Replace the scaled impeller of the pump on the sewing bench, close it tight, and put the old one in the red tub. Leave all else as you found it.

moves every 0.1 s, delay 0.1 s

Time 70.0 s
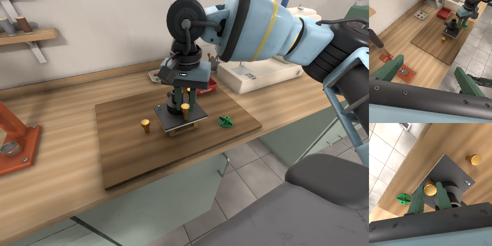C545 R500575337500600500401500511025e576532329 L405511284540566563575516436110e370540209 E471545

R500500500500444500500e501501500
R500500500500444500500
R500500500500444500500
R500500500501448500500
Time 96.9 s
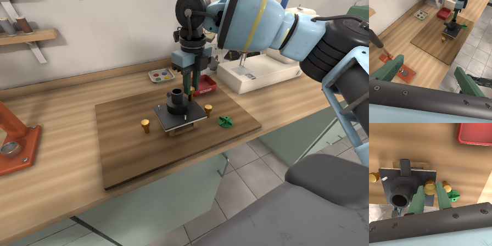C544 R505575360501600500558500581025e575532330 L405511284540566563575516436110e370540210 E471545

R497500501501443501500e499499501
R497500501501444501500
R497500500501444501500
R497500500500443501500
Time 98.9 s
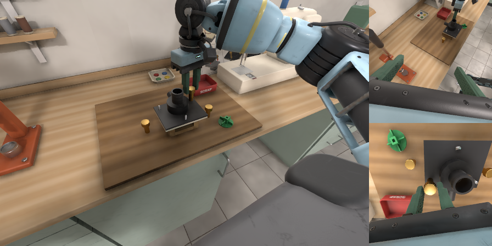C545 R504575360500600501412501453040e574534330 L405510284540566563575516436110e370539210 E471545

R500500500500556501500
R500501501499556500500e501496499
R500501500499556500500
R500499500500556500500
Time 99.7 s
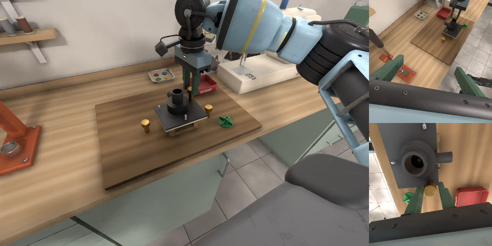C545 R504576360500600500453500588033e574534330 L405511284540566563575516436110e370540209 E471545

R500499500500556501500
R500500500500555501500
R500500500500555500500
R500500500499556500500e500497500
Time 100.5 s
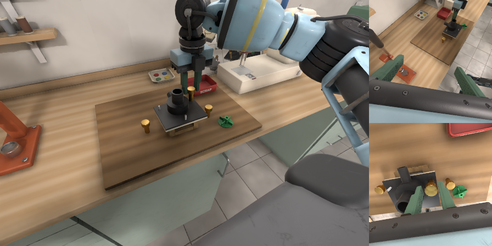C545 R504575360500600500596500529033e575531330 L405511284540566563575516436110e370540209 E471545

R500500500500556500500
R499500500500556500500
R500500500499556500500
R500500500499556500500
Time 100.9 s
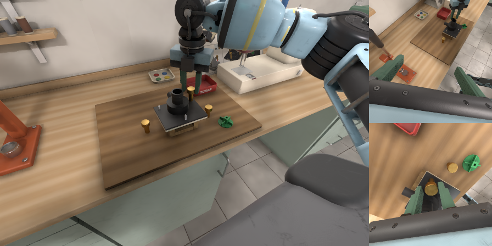C545 R504575360500600500591500458033e575530329 L405511284540566563575516436110e370540209 E471545

R500500500500556500500
R500500500500556500500e500495499
R500500500500552500500
R500500500500532500500
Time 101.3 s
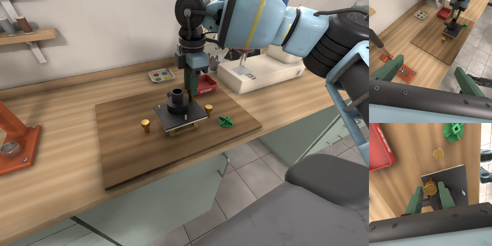C545 R504575360500600500530500405033e575529329 L405511284540566563575516436110e370539209 E471545

R500500500500508500488
R500500500500479500500
R500500501500456500500
R500500501500446500500
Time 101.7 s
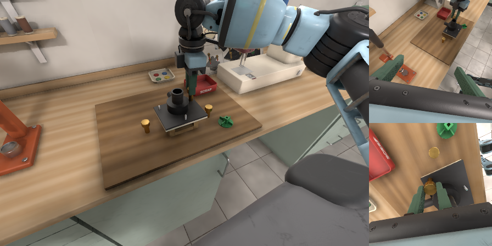C544 R504575360500600500534500406025e575528329 L405511284540566564575516436110e370539210 E471545

R500500501500444500495e500501500
R500500501500443500500
R500500502501444500500
R500500502501444500500
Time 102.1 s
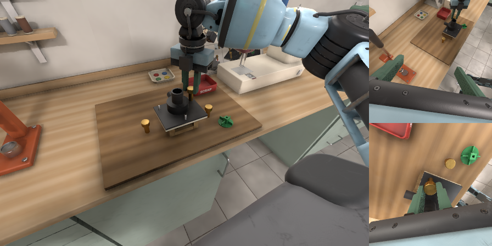C544 R504575360500600500592500461025e575529329 L405510284540566564575516436110e370539210 E471545

R499500502501444500500
R499500502501444500500e500501500
R498500502501444501500
R498500502501443501500
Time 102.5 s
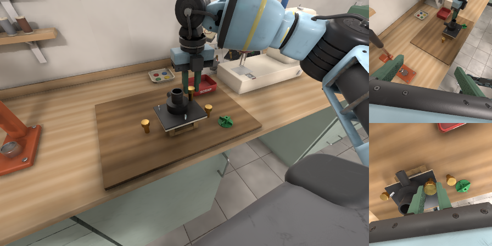C544 R505575360501600500591500542025e574531330 L405511284540566564575516436110e370540210 E471545

R498500502501443501500
R498500501501444501500e500500501
R497500501501444501500
R497500501501443500500
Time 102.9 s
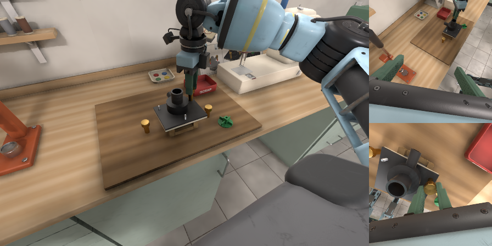C544 R505575360500600500520500598025e575532330 L405511284540566563575516436110e370540210 E471545

R497500501501443500500
R497500501500444501500
R497500500500444501500e500500500
R497500500500443501500
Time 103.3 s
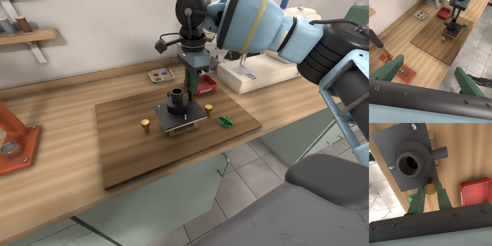C545 R505575360501600500450500586025e574533330 L405511284540566563575516436110e370539210 E471545

R497500500500443501500
R497500499500444501500
R498500499500444501500
R498500499500443501500e500499500
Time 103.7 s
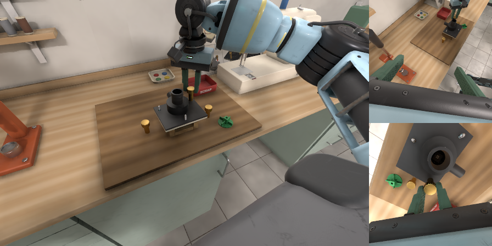C545 R505575360501600500401501511025e574535330 L405511284540566563575516436110e370540209 E471545

R498500499500443501500
R499500499501444501500
R499500499500448500500
R499500499500467500500
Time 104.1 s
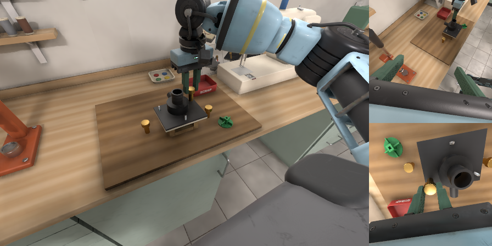C545 R504575361500600501419500442025e574535330 L405511284540566563575516436110e370540209 E471545

R500500499500487500500
hold
hold
R500500499500524500515
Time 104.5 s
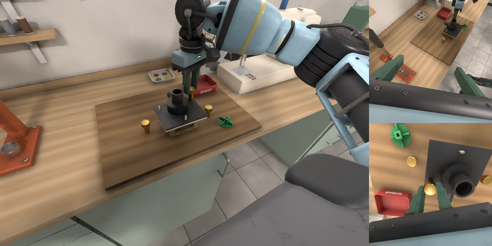C545 R504575360500600500432500426025e574535330 L405511284540566563575516436110e370540209 E471545

R500500499500547500508
R500500500500556500500e502497499
R500500501500556500500
R500500501499556501500
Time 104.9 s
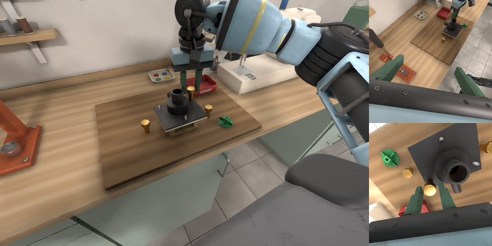C545 R504575360501600501400501493033e574534330 L405511284540566563575516436110e370540209 E471545

R500500500499556501500
R500500500500556500500
R500500500500556500500e499495500
R500500500500556500500
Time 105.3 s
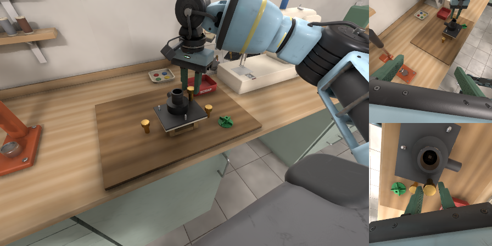C545 R504575360500600500428500569033e574534330 L405511284540566563575516436110e370540209 E471545

R500499500500556500500
R500500500500556500500
R500500500500556500500
R500500500500556501500e501496500
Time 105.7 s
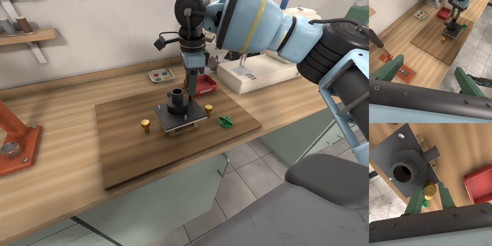C545 R504575360501600500503500600033e574533330 L405511284540566563575516436110e370540209 E471545

R500500500500556501500
R500500500499555500500
R500500500499555500500
R500500500500556500500
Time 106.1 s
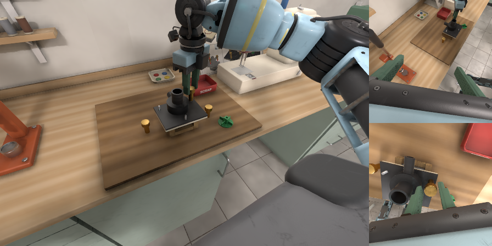C545 R504575360500600500575500566033e574532330 L405511284540566563575516436110e370539209 E471545

R500500500500556500500e501495500
R500500500500556500500
R500500500500556500500
R500501499499556500500
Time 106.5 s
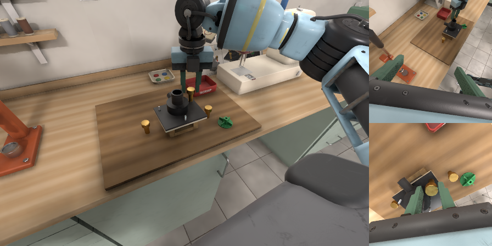C544 R504576361500600501600500498033e575531330 L405511284540566563575516436110e370540209 E471545

R500499500500556500500e500495499 Le500500501
R500500500500556500500
R500500500500556500500
R500499500499556500500
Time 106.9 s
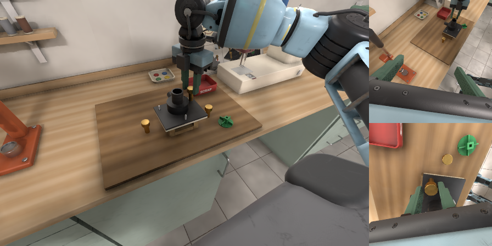C545 R504575360500600501566500425033e575529329 L405511284540566563575516436110e370539209 E471545

R500500500499552500500
R500500500500533500500
R500500500500508500488
R500500500500478500500e499498500
